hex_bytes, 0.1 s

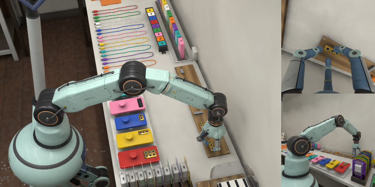R 233 1409 1046, 0 100 0, -18 0 98, 34, tips 0 -25 147, 22 13 146, -22 13 146. Base. Camera 1458, -4 72 70, 100 6 0

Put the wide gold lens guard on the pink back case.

80180084B800800800C0E800800800800800800800800800800800800
